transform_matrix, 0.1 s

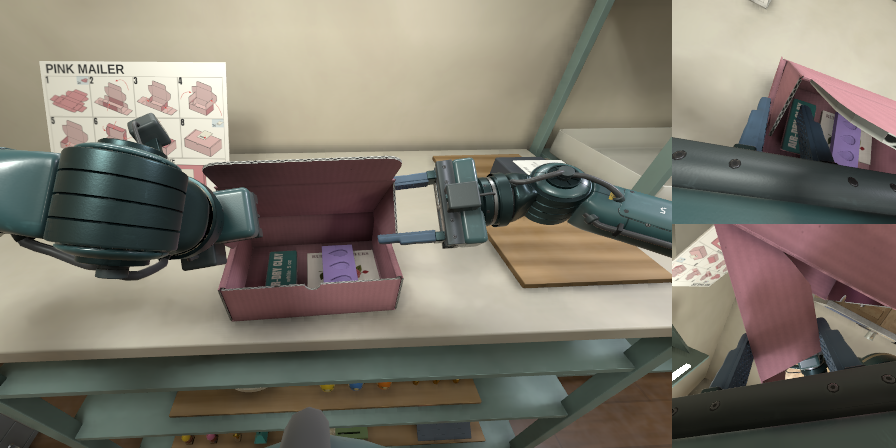R 427 -101 1002, 17 97 -20, -78 0 -63, 65. L 416 111 995, 72 1 -69, 9 -99 7, 30. Base. Camera 115 -7 1237, 78 -7 -63, -8 -100 0
right matrix: 0.606 -0.778 0.168 0.427 -0.261 0.005 0.965 -0.101 -0.752 -0.628 -0.200 1.002; gripper: 0.065
left matrix: 0.686 0.089 0.722 0.416 0.114 -0.993 0.015 0.111 0.719 0.072 -0.691 0.995; gripper: 0.030
base: 0.000 0.000 0.000

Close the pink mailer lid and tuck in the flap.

right matrix: 0.608 -0.777 0.166 0.427 -0.262 0.001 0.965 -0.101 -0.750 -0.630 -0.203 1.001; gripper: 0.056
left matrix: 0.705 0.159 0.691 0.394 0.181 -0.983 0.041 0.125 0.685 0.096 -0.722 1.025
